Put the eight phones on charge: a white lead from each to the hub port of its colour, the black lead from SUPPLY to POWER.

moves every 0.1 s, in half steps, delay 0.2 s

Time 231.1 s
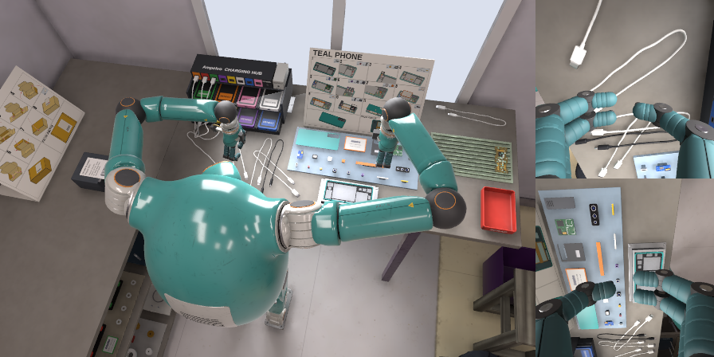C562 R566793414500600500480500402018t500482629i512517630m488517631e583731341 L445826443502600499548500587017t500517630i512484631m488483631e369761443

L516510454500570500500
L516516458501562498500
L512522465499552497500
L506526478498538499500
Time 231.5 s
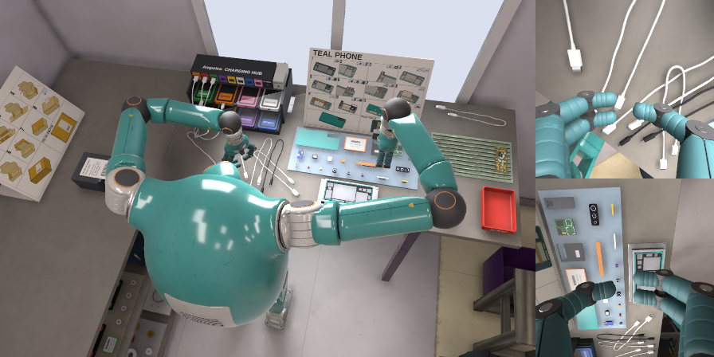C562 R566794414500600500480500402018t500482629i512517630m488517631e582731341 L448828433501600498587500550017t500517630i512484631m488483631e374761444

L502524492500524500500
L501516498500512500500
hold
hold
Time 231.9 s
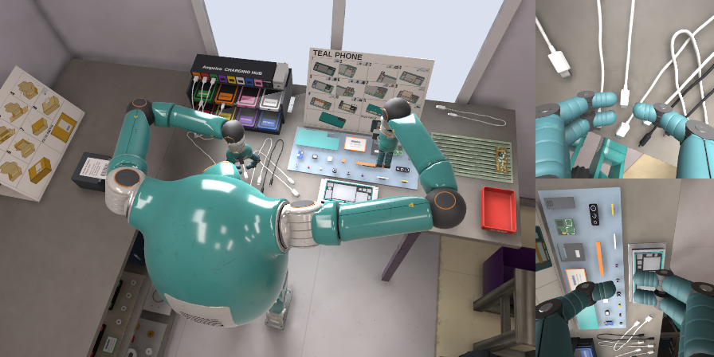C562 R566794414500600500480500402018t500482629i512517630m488517631e582731341 L450833430501600498596500526017t500517630i512484631m488483631e377763444

hold
L499518502i500501500m500501500
L499538502
L500542500502502501500
L500534500
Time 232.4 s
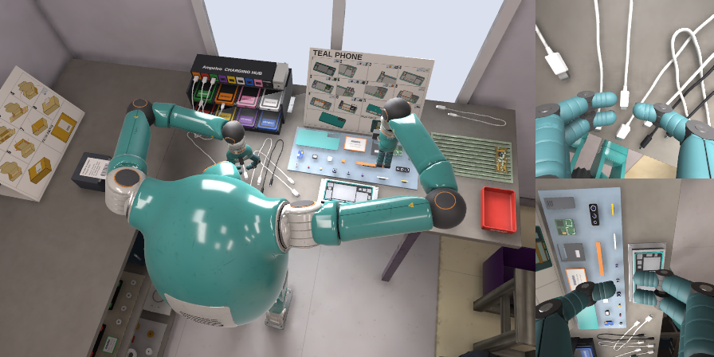C562 R566793414500600500480500402018t500482629i512517630m488517631e582731341 L450835430501600498597500526016t500517630i512484631m488484631e377764443

L500520500
hold
hold
L500504500t500495500i500505500m500505500
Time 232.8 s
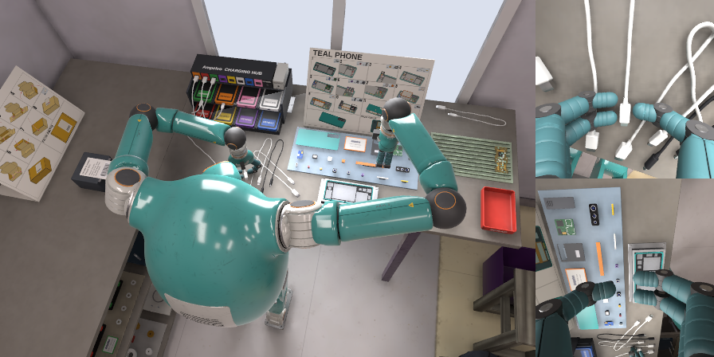C562 R566794414500600500480500402018t500482629i512517630m488517631e582731341 L449842430500600498597500525016t500517630i512485631m488484631e377768442

hold
Lm500505500
Lt500499500i500505500m500501500
Lt500502500i500504500m500499500
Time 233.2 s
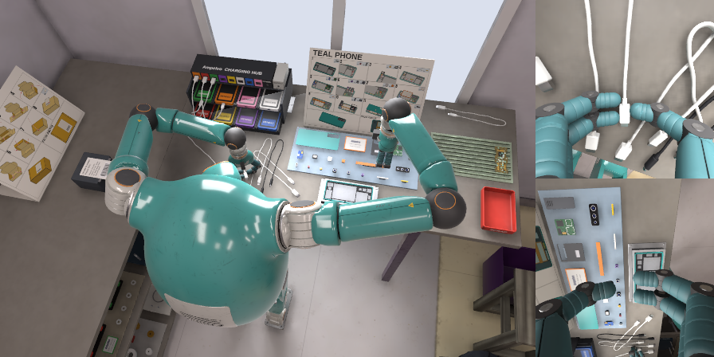C562 R566794414500600500480500402018t500482629i512517630m488517631e583731341 L450842430500600498597500525008t500513629i512488630m488488631e377768442

Li500502500
Lt500496498i500502499m500504498
Lt500491495i500505497m500508496
Lt500487493i500508495m500511495
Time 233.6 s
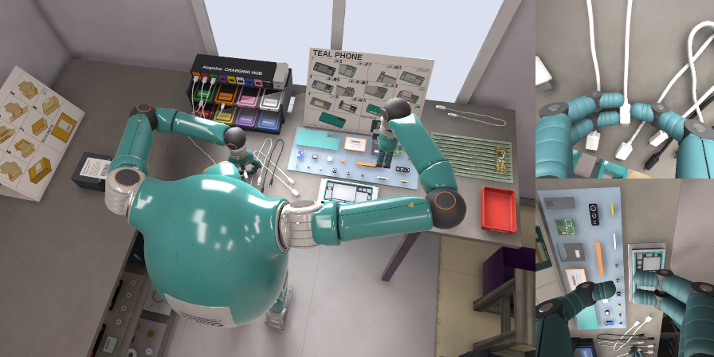C562 R566794414500600500480500402018t500482629i512517630m488517631e582731341 L449842430500600498597500525008t500515629i512491630m488488630e377768442

L499500502
L499490502m500511495
L500480500i500508496
L500474500t500488493i500509496
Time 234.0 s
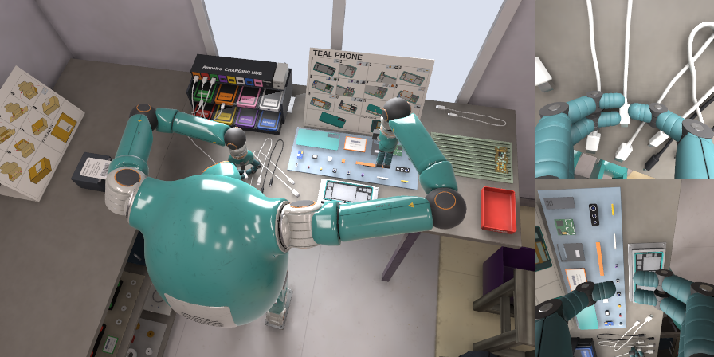C562 R566794414500600500480500402018t500482629i512517630m488517631e583731341 L449842430500600498597500525005t500512629i512492629m488489630e377769442

L500478500
L500486500
hold
hold
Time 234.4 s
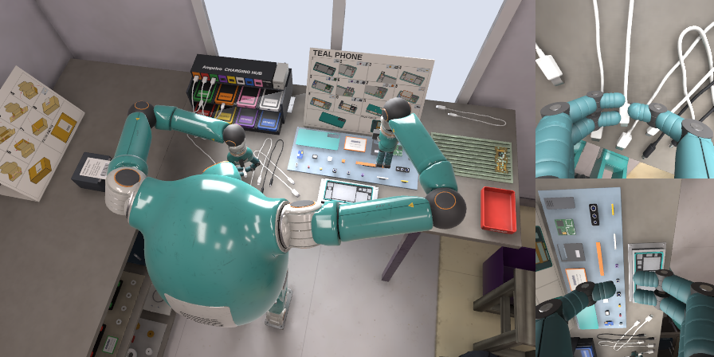C562 R566793414500600500480500402018t500482629i512517630m488517631e582731341 L449837430500600498597500525004t500512629i512492630m488489631e377766443

hold
hold
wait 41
L507496511500488500500
L516492524500474500500
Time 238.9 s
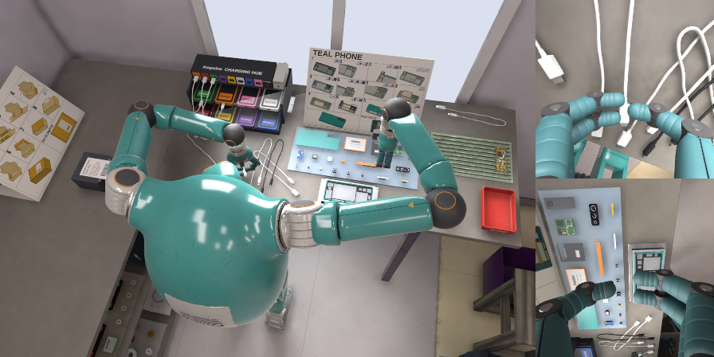C562 R566794414500600500480500402018t500482629i512517630m488517631e582731341 L449837430500600498597500525004t500512629i512492630m488489631e377766443

L523488532500456500500
L524488538500440500500
L521486543500430500500
L512484542502426501500
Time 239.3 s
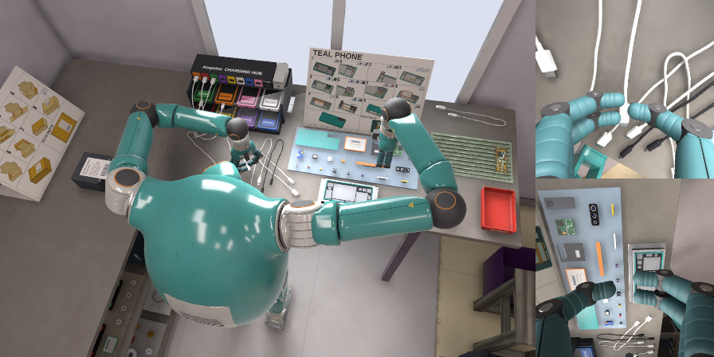C562 R566794414500600500480500402018t500482629i512517630m488517631e582731341 L453835435501600498587500549004t500512629i512492630m488489631e379766443

L504484540502424501500
L498484538502424501500
L489486538502424501500e490494501
L484486535502426501500e486492501
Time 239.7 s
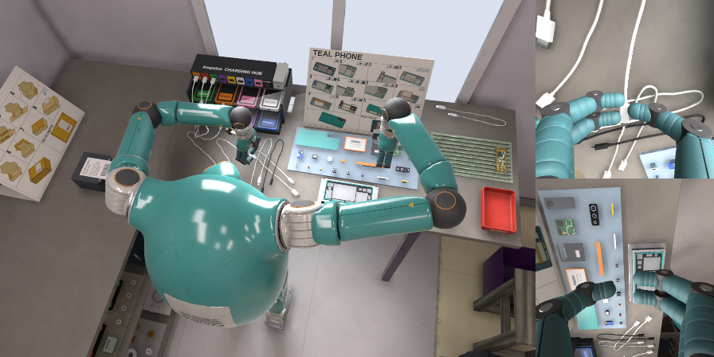C562 R566794414500600500480500402018t500482629i512517630m488517631e582731341 L455831444501600500548500588004t500512629i512492630m488489631e381766443

L482486531500426500500
L477488531500424500500
L475492530502424501500
L477492531502424501500
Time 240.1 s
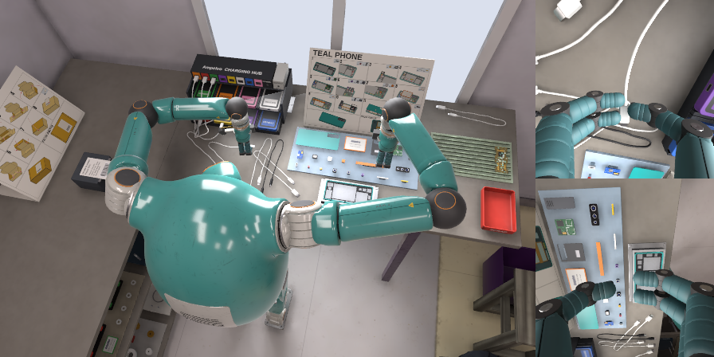C562 R566793414500600500480500402018t500482629i512517630m488517631e582731341 L452828452501600500492500600004t500512629i512492630m488489631e378765443

L478496533501424503500
L480502537499424502500
L484512539500426500500
L488520539502428501500
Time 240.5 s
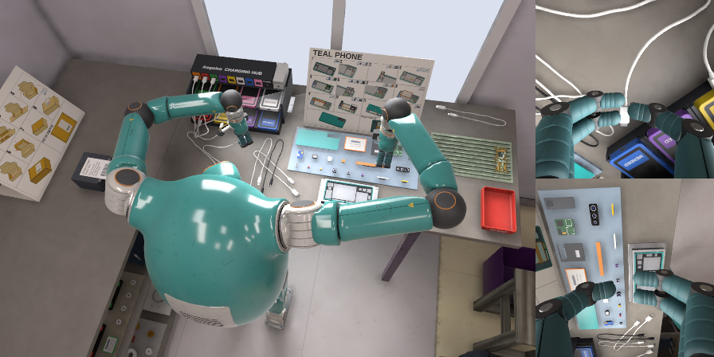C562 R566793414500600500480500402018t500482629i512517630m488517631e583731341 L447827459499600501439499579004t500512629i512492630m488489631e374766442

L498528534501436503500
L504530528500446500500
L507526520500460500500
L505522515502474501500
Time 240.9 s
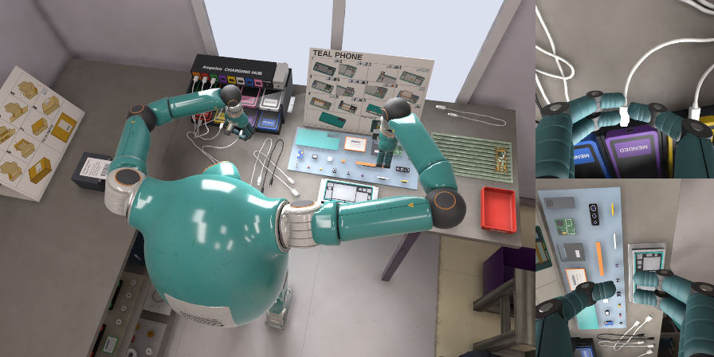C562 R566794414500600500480500402018t500482629i512517630m488517631e582731341 L445832467498600500408498538004t500512629i512492630m488489631e375769442

L502512508502488501500
hold
hold
L500500500500500500500
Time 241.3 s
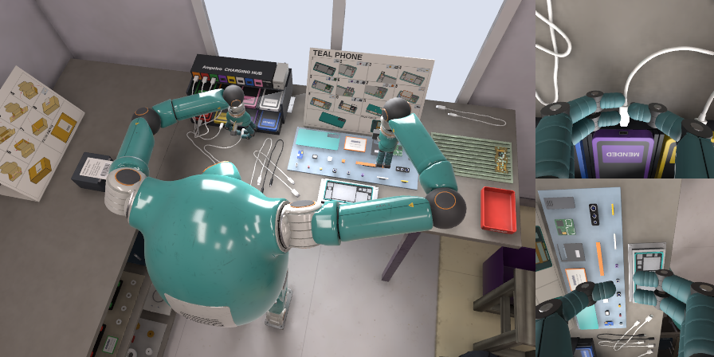C562 R566793414500600500480500402018t500482629i512517630m488517631e582731341 L446835470498600501403498522004t500512629i512492630m488489631e378772441

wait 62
L501498505501500498500t500487492i500510494m500513494
L503496511
L503496514501500498500
L503498511
L502500513
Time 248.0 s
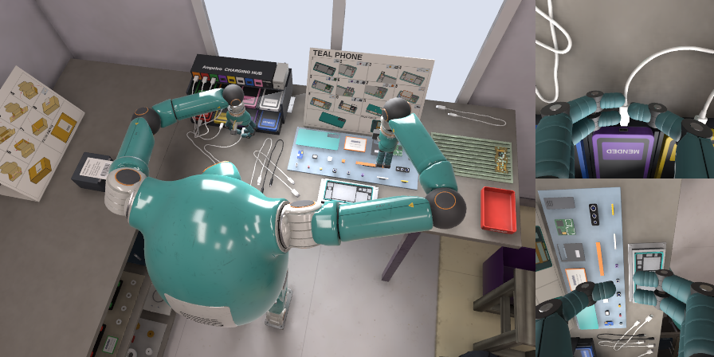C562 R566794414500600500480500402018t500482629i512517630m488517631e583731341 L446835471499600501403499522004t500512629i512492630m488489631e378772441

L501500514
L502498515
L501498517
L502498520
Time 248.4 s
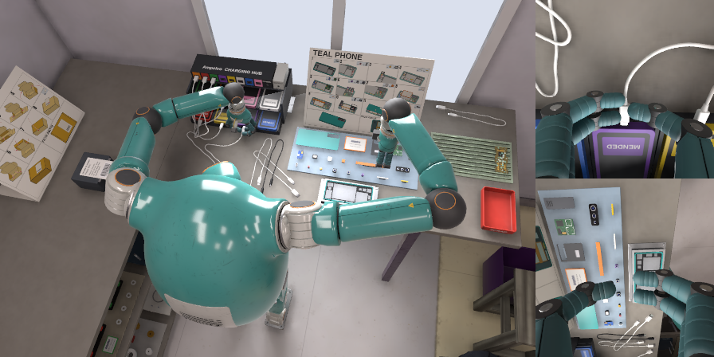C562 R566793414500600500480500402018t500482629i512517630m488517631e582731341 L446835473499600501403499522004t500512629i512492631m488489631e379771441

L503498523
hold
hold
hold
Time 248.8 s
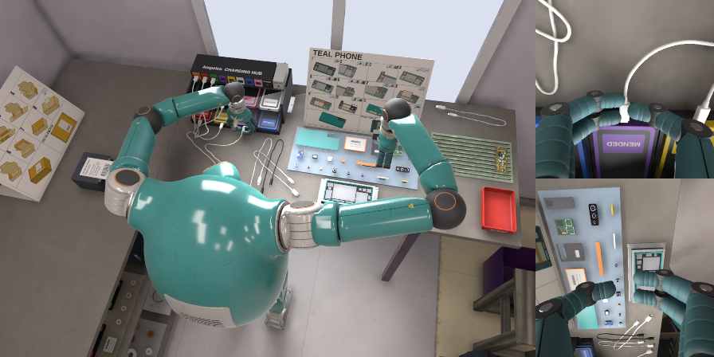C562 R566793414500600500480500402018t500482629i512517630m488517631e582731341 L447835474499600500403499523004t500512629i512492631m488489631e380771441

hold
L501500505i500511493
L500500500t500491494i500506495m500509494
L501500498t500500498i500497498m500500497
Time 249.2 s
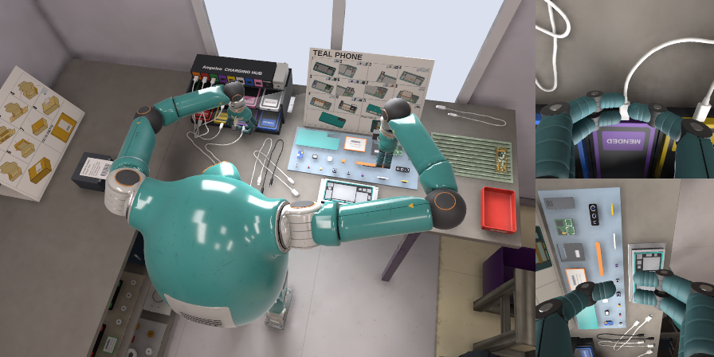C562 R566793414500600500480500402018t500482629i512517630m488517631e582731341 L447835474499600501403499523004t500512629i512492631m488489632e380771442

L499496497t500506500i500491500m500494499
L500482493t500508500i500490500m500493499
L497466482500502500500
L494458455500514500500t500503501
